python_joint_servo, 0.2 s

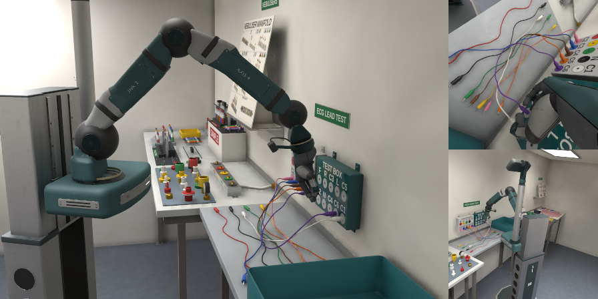R joints -13 34 95 32 -99, 638 96 178, 47 -50 -72, -10 79 -61, 11, tips 19 29 107, 17 66 108, 7 44 69. Torso joints 673. Base. Camera 652 -1091 575, -21 95 -22, 98 22 0
arm.servo_j([-0.225, 0.589, 1.663, 0.559, -1.731])
arm.gripper.move(0.011)
arm.move_thumb(0.019, 0.029, 0.107)
arm.move_index(0.017, 0.066, 0.108)
arm.move_middle(0.007, 0.044, 0.069)
torso.move(0.673)
base.move(0.000, 0.000, 0.000)

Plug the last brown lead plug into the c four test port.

arm.servo_j([-0.200, 0.541, 1.721, 0.506, -1.599])
arm.gripper.move(0.012)
arm.move_thumb(0.018, 0.028, 0.107)
arm.move_middle(0.007, 0.044, 0.073)
